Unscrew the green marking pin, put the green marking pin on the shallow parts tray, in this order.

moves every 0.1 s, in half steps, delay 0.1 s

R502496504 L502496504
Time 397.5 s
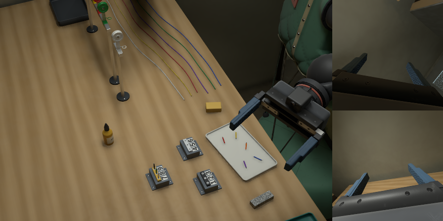C545 R438679563417507444445514583110e473749694 L535671401431507428572512431110e656761429

L493506514510500493500
L478524530525500482500
R502498504 L461540549540502471500
R502498504 L449554563550502464500
L445564571555500462500
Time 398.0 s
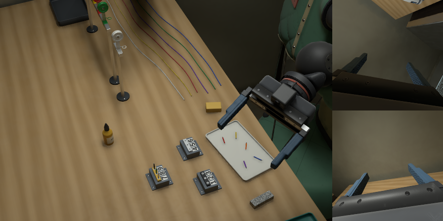C545 R438679563417507444445514583110e473749694 L529678408433532433573515434110e656749426

L443570577555498462500
L440572580555496462460
L441572582552494465460e471326518
L439576583548494469460e451350522
L434582583543492474460e434372524
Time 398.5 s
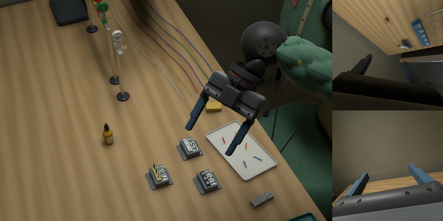C545 R438679563417507444445514583110e473749694 L513698428454578458582519446074e655704427

L437580579538490476460e423392524
L439584578534490478475
R503496503 L444584574529488482500
L445590571527486483500
L450592564523486483500
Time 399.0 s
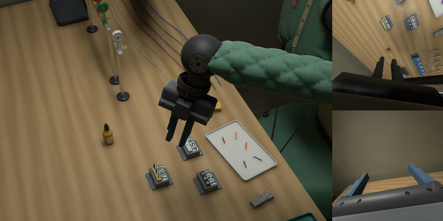C545 R438679563417507444446514583110e473749694 L497720447475595480590516461020e638678433

L458592557521484484500
L466588546519484485500
L475584538517484484500
L484574527514486483500
L494562520512492483500
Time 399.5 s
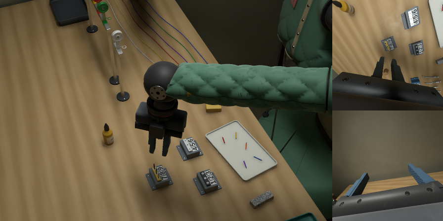C545 R438679563417507444445514583110e473749694 L487744459492600494597506476020e617671437

L500552513509496487500
L501538506
L500524504502500499500
L502510504
L501498502500500500500
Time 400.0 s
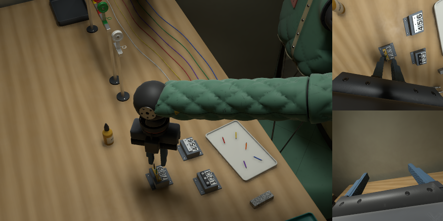C545 R438679563417507444445514583110e473749694 L486756461500600500598500479020e609672438

hold
hold
hold
L503496503
L504494505
L504492505
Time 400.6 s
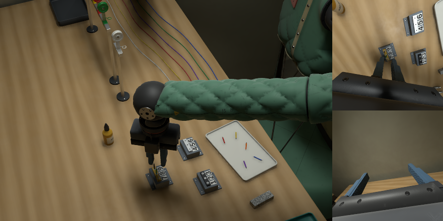C545 R438679563417507444445514583110e473749694 L487756461500600500598500479020e609673438

hold
hold
hold
L495512498500500500496e476512500
L492526497
R501498502 L495534498
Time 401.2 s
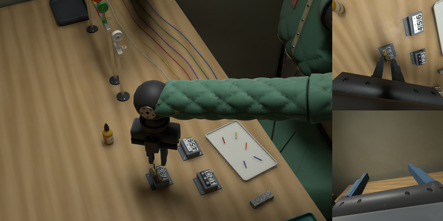C545 R438679563417507444445514583110e473749694 L486756461500600500598500479020e608673438

L498528501
L501518502
L502510504500500500484
hold
L503500503500492500500
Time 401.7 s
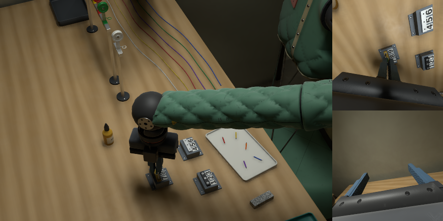C545 R438679563417507444445514583110e473749694 L485763461500600500598500479002e606675437

L503500503500452500500
L503500503500410500500
L503500503500386500500
L501500502500380500500
L501500502500378500500
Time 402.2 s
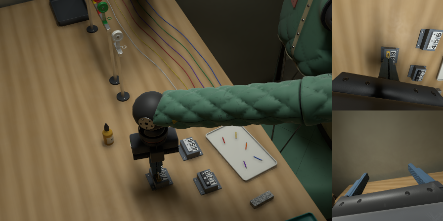C545 R438679563417507444445514583110e473749694 L485763461500600500595500531002e606671439

L501500502500382500500
L501500502500382500500
L503500501500380500500
L503500501500380500500e468456536
L503500501500382500500
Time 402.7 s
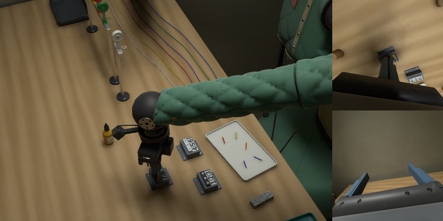C545 R438679563417507444445514583110e473749694 L485763461500600500516500599002e603661445

L501500502500382500500
L503500501500382500500e460452547
L503500501500380500500
L503500501499380498500
L503500501499380498500e448452563
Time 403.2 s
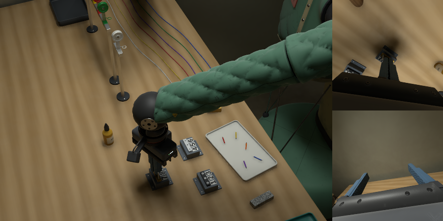C545 R438679563417507444445514583110e473749694 L485763461499600501422499562002e598647456

L503500501499384498500
L503500501498384501500
L502498499498386501500e458478543
L502496499499386498500e471496518
L504492498499390498500e481506502
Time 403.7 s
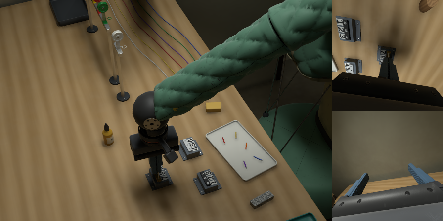C545 R438679563417507444445514583110e473749694 L485763461500600500407500462002e590635471

L504490500498422501500e485506500
L503490501
L503490501498492501500
hold
L503490501499500498512
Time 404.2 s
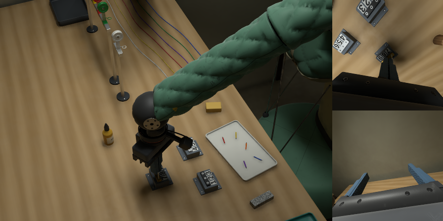C545 R438679563417507444445514583110e473749694 L485763461500600500441500419002e590635472

hold
hold
hold
L501498502498504501530
L501502502500538500500
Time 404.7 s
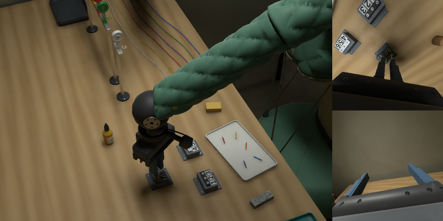C545 R438679563417507444445514583110e473749694 L485762461500600500441500419014e590634472

L501504502500584500500
L503504501500610500500e513564432
L503500501500616500500
L502496504500616500500e511562442
L502496504500618500500
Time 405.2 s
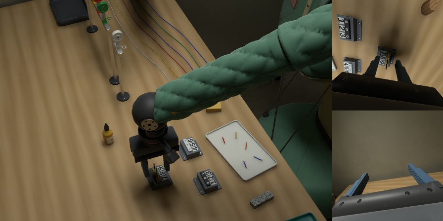C545 R438679563417507444445514583110e473749694 L485764461500600500403500478044e596644460

L502496504500620500500
L501496502500620500500e504562456
L501496502500616500500
L501496502500618500500
L501496502500618500500
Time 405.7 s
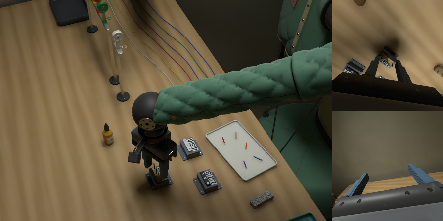C545 R438679563417507444445514583110e473749694 L485764461500600500434500575044e602659447

L501496502500616500500
L502496504500616500500
L503498503500616500500
L503496503500616500500
L501496502500620500500
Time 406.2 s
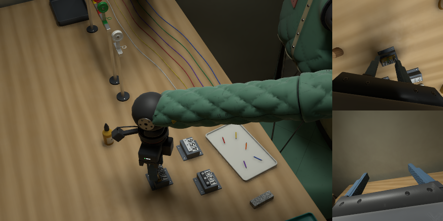C545 R438679563417507444445514583110e473749694 L485763461500600500533500594044e605671440

L501496502499618503500
L501498502498618501480
L503496503500616500500
L502494504500612500460
L503496501500582500469
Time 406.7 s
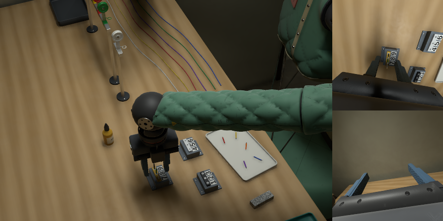C545 R438679563417507444445514583110e473749694 L485763461500600500599500516031e607678436

L501498502
hold
hold
L503496501500468500500
L503496501500424500500
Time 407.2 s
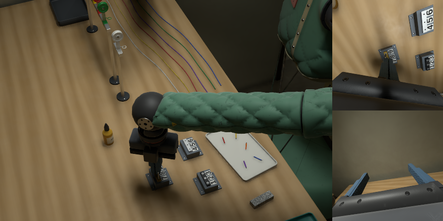C545 R438679563417507444445514583110e473749694 L485763461500600500598500480002e607680435

L503498501500394500500
L503498501500384500500
L501498502499382498500
L501498502499382498500
L501498502500380500500
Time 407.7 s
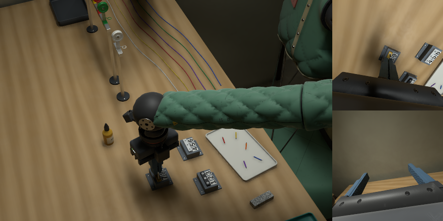C545 R438679563417507444445514583110e473749694 L485763461500600501578500562002e606674438

L501498502498382501500
L503498501500382500500
L501498502500380500500
L503498501500382500500
L503498501500384500500
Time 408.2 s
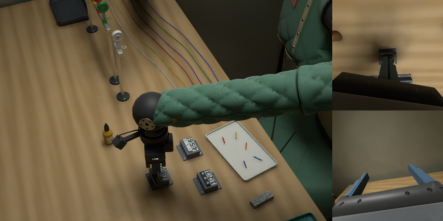C545 R438679563417507444445514583110e473749694 L485763461500600501481499598002e604664443

L503498501500380500500
L503498501499382498500
L503498501499384498500
L503498501497382499500
L503498501497382499500e454450554
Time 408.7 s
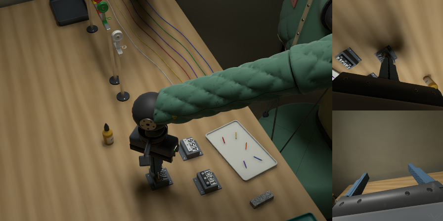C545 R438679563417507444445514583110e473749694 L485763461500600501405500532002e600653452

L503498501500384500500
L503496501500382500500e450450564
L503490501499382498500
L503488501497412499500
L503488501497460499500
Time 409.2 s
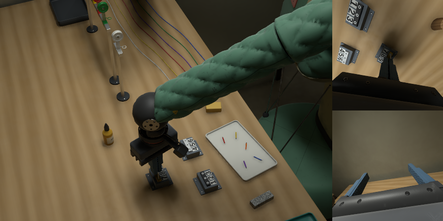C545 R438679563417507444445514583110e473749694 L485763461500600501427501431002e593638467

hold
hold
L503488501498500501512
hold
hold
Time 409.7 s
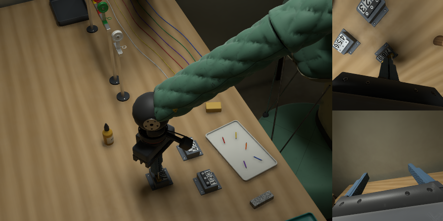C545 R438679563417507444445514583110e473749694 L485763461500600501441500419002e591636470

hold
L501498502499502498530
L501502502500532500500
L501504502500576500500e502548451
L503504501500606500500
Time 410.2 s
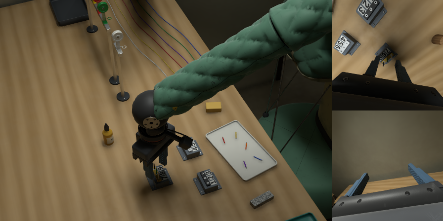C545 R438679563417507444445514583110e473749694 L485762461500600500434500424044e592636469

L501500502500618500500e510566436
L501498502500620500500
L502496504498618501500
L502496504500616500500e503560454
L502496504500618500500
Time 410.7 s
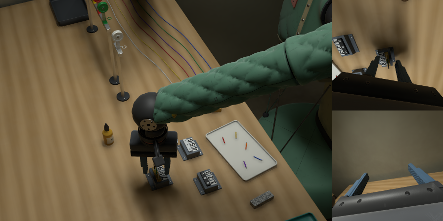C545 R438679563417507444445514583110e473749694 L485764461500600500401500516044e599651453

L501496502500618500500
L503498501500618500500
L501496502498620501500
L502496504498616501500
L502496504500616500500
